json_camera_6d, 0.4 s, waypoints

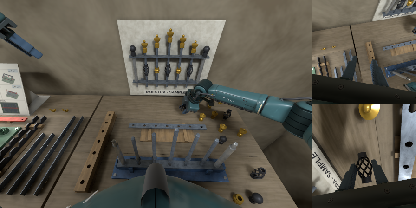R 163 26 694, -17 44 88, -5 89 -45, 37. L -376 -156 368, 19 39 90, 90 31 -32, 33. Base. Head 0 43. Camera 561, 0 -73 -69
{"right": {"position": [0.163, 0.026, 0.694], "rotation": [0.984, 0.119, 0.135, -0.046, 0.890, -0.454], "gripper": 0.037}, "left": {"position": [-0.376, -0.156, 0.368], "rotation": [0.400, -0.869, 0.291, 0.897, 0.306, -0.320], "gripper": 0.033}, "base": [0.000, 0.000, 0.000], "head": [-0.002, 0.755]}

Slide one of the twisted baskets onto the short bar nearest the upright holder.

{"right": {"position": [0.164, 0.024, 0.694], "rotation": [0.896, 0.409, 0.172, -0.291, 0.835, -0.467], "gripper": 0.027}, "left": {"position": [-0.376, -0.156, 0.368], "rotation": [0.400, -0.869, 0.291, 0.897, 0.306, -0.320], "gripper": 0.033}, "base": [0.000, 0.000, 0.000], "head": [-0.001, 0.755]}
